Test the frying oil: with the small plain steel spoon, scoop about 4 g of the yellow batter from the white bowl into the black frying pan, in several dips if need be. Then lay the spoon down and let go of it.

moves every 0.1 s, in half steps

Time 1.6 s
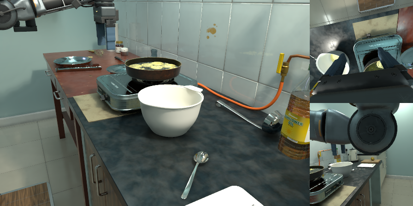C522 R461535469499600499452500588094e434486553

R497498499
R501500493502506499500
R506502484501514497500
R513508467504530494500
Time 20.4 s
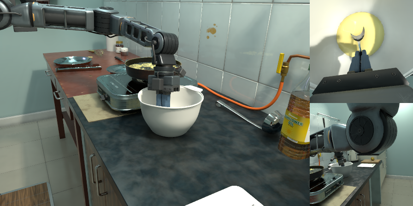C522 R513584435500597475582486445007e454514515

hold
hold
hold
hold
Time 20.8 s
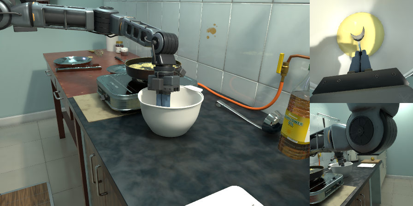C522 R513584435500597476582486444007e454514515

hold
hold
hold
R511454499520514504500
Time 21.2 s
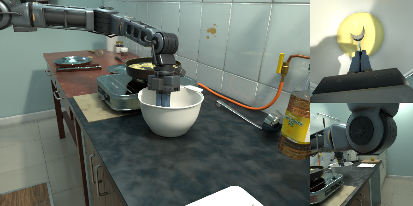C522 R513584435500597477582487444007e454514515

R520414500542526505500
R514400491561520480500e508394395
R499420494570506452500
R490428489564500444500
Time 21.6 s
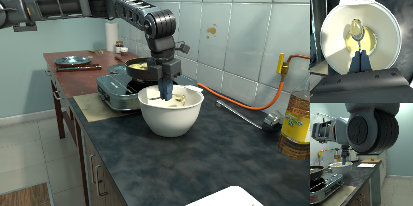C522 R515567434516597519575501433007e455497496

R490436487549500453500
R491456491527500472500
R494480496510500489500
hold
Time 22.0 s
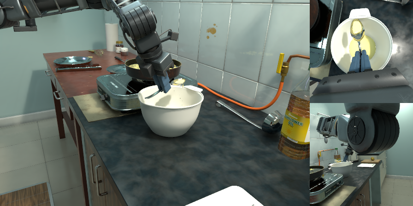C522 R514561433532588535575500434007e454488488

R497496499
hold
hold
R498496501
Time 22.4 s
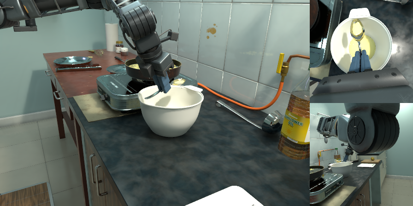C522 R514561433532588535575500433007e454488488

hold
hold
hold
hold
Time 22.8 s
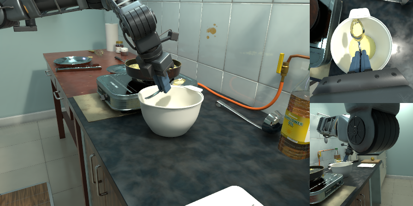C522 R514561433532588535575500434007e454488488

hold
hold
hold
hold
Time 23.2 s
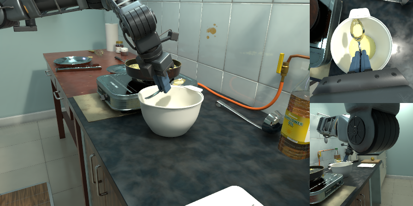C522 R514561433531588535575500434007e454488488

hold
hold
hold
hold
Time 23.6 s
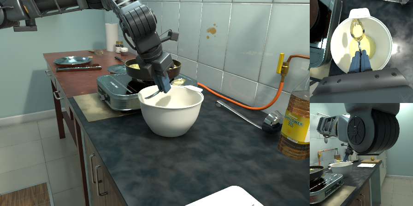C522 R514561433532588535575500434007e454488488

hold
hold
hold
hold
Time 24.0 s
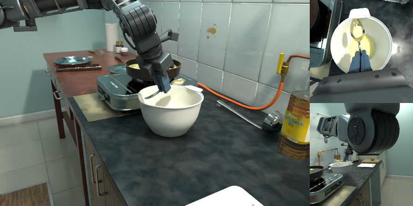C522 R514561433532588535575500434007e454488488

hold
hold
hold
hold
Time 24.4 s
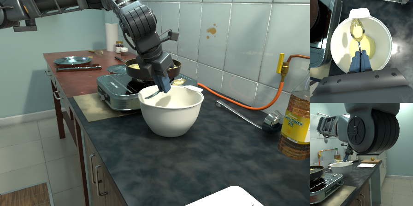C522 R514561433532588535575500434007e454488488

R493490510
R488482521501500502500e497480521
R480468542e492464545
R472458559498500501500e491460566
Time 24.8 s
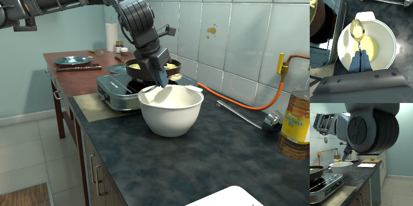C522 R512558437531588535575501434007e453484493

R466458578495498503500e487460590
R460462589494498505500e480460600
R457472597493498508500e474472611
R453482603493498508500e475504622
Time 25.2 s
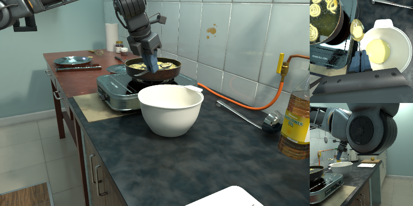C522 R504551455528591532575500434007e449476513

R454488605491498509500
R453490603491498509500
R455490598490498511500e452494606
R457490593488498512500e449498599
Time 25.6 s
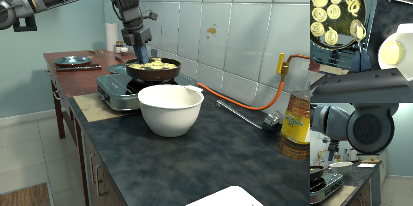C522 R494549476522594526576500435007e441477538

R468488574484498514500e453504584
R477486555482498517500e462514566
R488482532477500522500e474520548
R497480517472500526500e485528534
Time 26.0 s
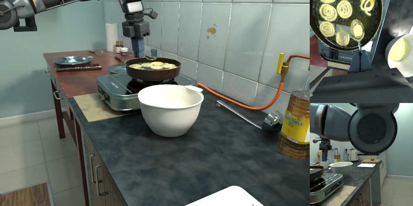C522 R489546488508599510577500436007e433479553

R501478506469500528500e493534523
R502476504469500528500e496536520
R503478505471500527500e500536513
R503478507470500525500e501534511
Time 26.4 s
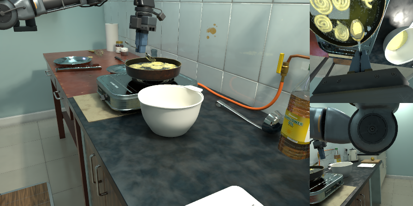C522 R490542489488599488577501436007e432486557

R504482509470500525500e503528505
R508482512469500528500e508530498
R510486513469500528500e513538494
R511486515470500525500e513544494
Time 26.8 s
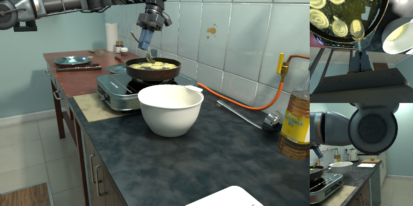C522 R493539492471589466577500436007e433493557

R509488514473500523500e515538489
R508488512476500520500
R506492508483500515500
R503492505489500510500
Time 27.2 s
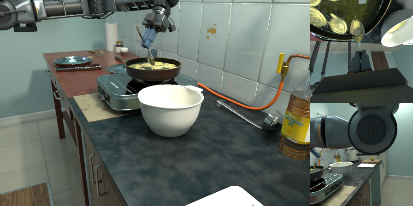C522 R495538495460579453577500436007e435500555

hold
hold
hold
hold
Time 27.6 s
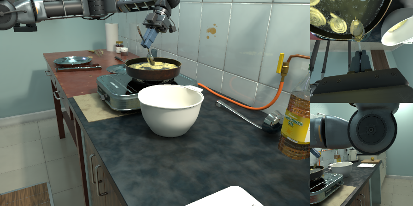C522 R495538495459578452577500436007e436501555

hold
hold
hold
hold
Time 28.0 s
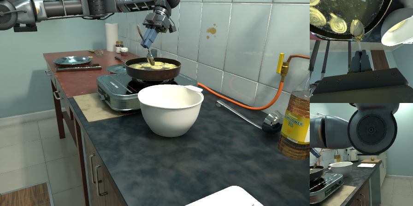C522 R495538495459578452577500436007e436501555

hold
R497496497503500497500
R495494494508500494500
R493492490514500487500
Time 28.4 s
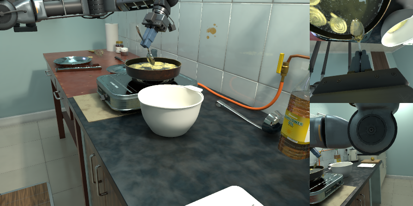C522 R494537494462581455577500436007e435500555

R491492485518500483500
R490490474523500478500e491456504
R493492457525502477500e501450488
R504496438524502480500e517456466
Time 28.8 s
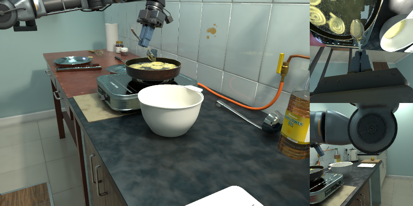C522 R493537487474591469576500435007e434492555

R514502421520504482500e532470445
R520504405517506483500e540476430
R523506399515506484500e543482421
R526508395515506484500e546486408
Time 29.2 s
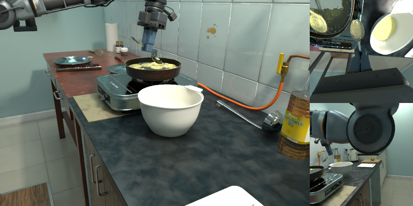C522 R498538468484597482574500432007e442486542

R524510396516508486500e541490404
R523518399514506487500e539498403
R523528399512506488500e532504403
R523540403508504490500e529516407
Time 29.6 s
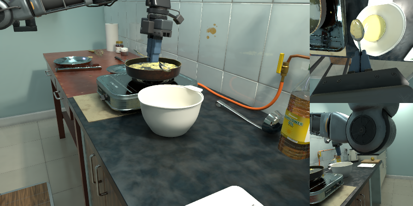C522 R503542450491599491570500429007e450485521

R520550409507504492500e524524409
R516552420506502493500e521532417
R514544432504502494500e514528430
R509530452e509520449
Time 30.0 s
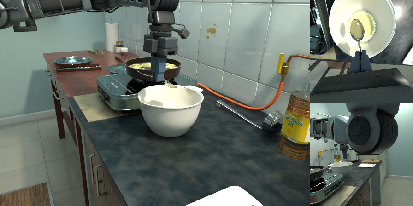C522 R508553433495600496569500428007e454491504

R504518471501500497500
R500506487501500497500
R500500496
hold
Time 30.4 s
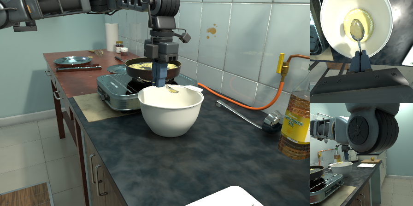C522 R509556428496600497569500427007e455492499

hold
hold
hold
hold
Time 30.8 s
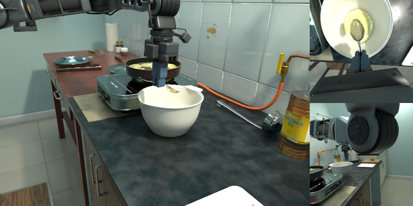C522 R509556428496600497569500427007e455492499

R497496503
hold
hold
hold
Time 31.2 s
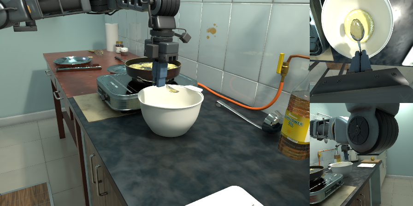C522 R509556429496600497569500427007e455492500

hold
hold
hold
hold
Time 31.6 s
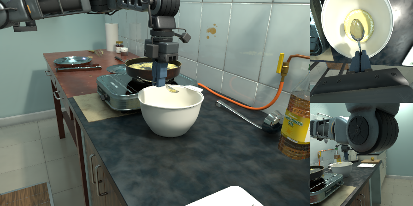C522 R509556429496600497569500427007e455492500

hold
hold
hold
hold
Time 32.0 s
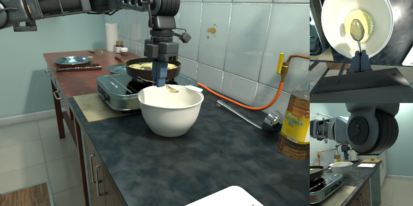C522 R509556429496600497569500427007e455492500

hold
R491514495482500519500
R487534491467500538500
R489558494460500543500
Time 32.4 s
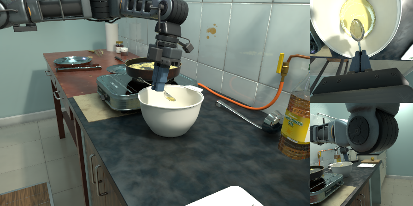C522 R507561428480596482569500427007e455500501

R491570495464500537500e503590497
R496580502476500524500e501574488
R505578506490500511500e497554484
R527562525510500489500
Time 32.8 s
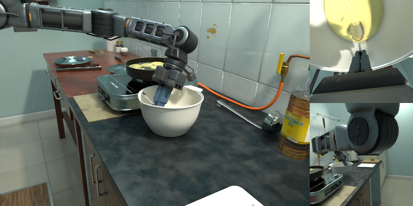C522 R508576428466589468569500427007e456515499

R547536544528500469500
R541484541541500455500
R521442521546500448500e501404513
R506424504555500439500e496382491
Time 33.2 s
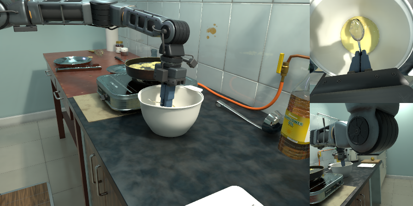C522 R515574435497600497568500427007e456505500

R498430496558500435500e493392461
R491432491552500441500e489408448
R489432490541500455500
R490456492524500476500
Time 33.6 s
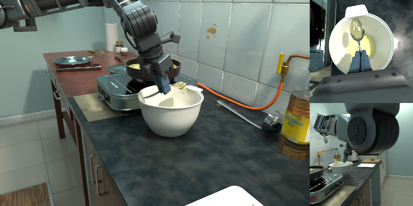C522 R514561434533589531568500427007e454486492

R494480496509500491500
hold
R498496501
hold
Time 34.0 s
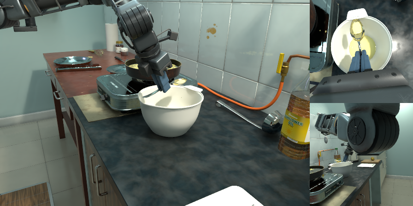C522 R514561434534588532568500427007e453484490

hold
R497496499
hold
hold
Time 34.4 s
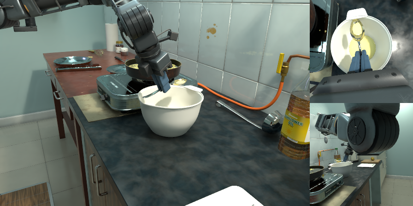C522 R514561433534588532568500427007e453484490

hold
hold
hold
hold
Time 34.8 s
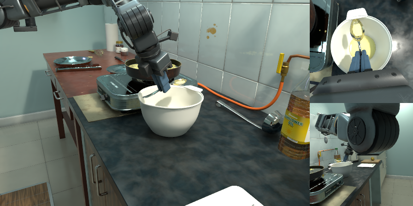C522 R514561433534588532568500427007e453484490

hold
hold
hold
hold
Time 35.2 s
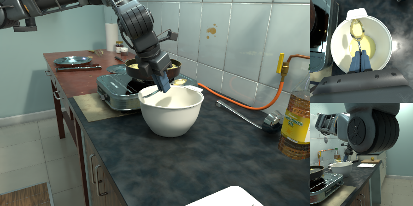C522 R514561434534588532568500427007e453484490

R493490510
R488482521
R481470540498498501500
R475462556e488462561
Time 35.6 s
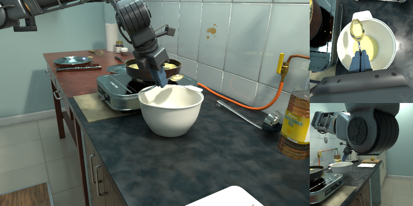C522 R511557439533589532569500428007e453482495

R468460574497496503500
R462462584495496504500e485482600
R460472594492494506500
R458482599493492508500e477510617
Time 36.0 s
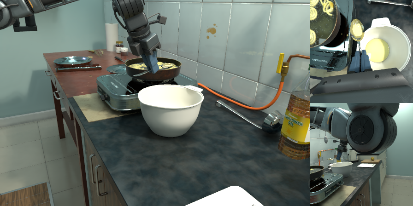C522 R503551457530591529571499430007e449477514

R455488598493492508500e472518615
R455490598491492509500e466516608
R455492598491492509500e456500604
R458492590492494510500e453496593
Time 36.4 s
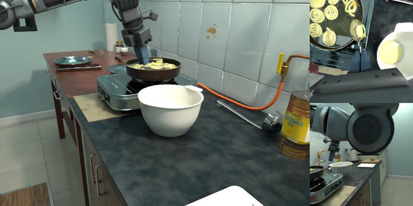C522 R494550477523594525575499434007e442478537

R465490576488494512500e456502580
R475488560483494517500e460510570
R485486540478496519500e470518554
R495482522475500523500e479526541
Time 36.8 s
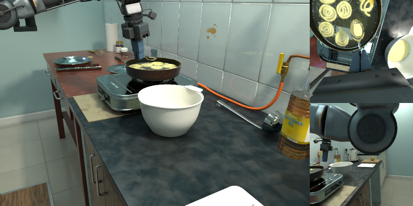C522 R489548487512598514577499436007e433480552

R501480511473500523500e488530527
R502482508472500526500e494534520
R501480506471500527500e497536517
R503478505472500524500e501534511
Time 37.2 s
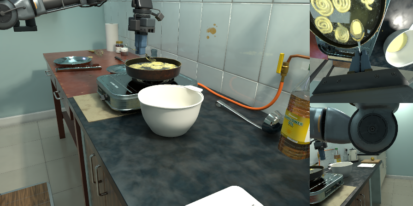C522 R490544490493599491577500436007e431486557

R502480504474500521500e504530505
R502482504478500519500e503526503
R501486502484500514500
R500492500491500509500
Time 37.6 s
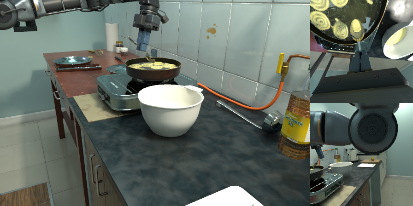C522 R491541490482596478577500436007e432492558

R497498499500500500500
R497504499511500490500
R496510495522500481500
R495516494530500475500e498464492
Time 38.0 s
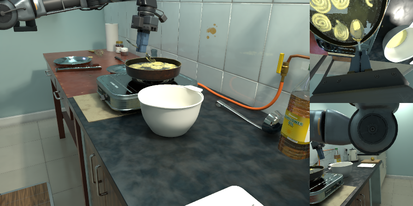C522 R491543490489598487577500436007e432490558

R497520493536500468500e499454487
R497518493538500467500e503452479
R495516494538500467500e507456472
R495516494536500468500e511458466
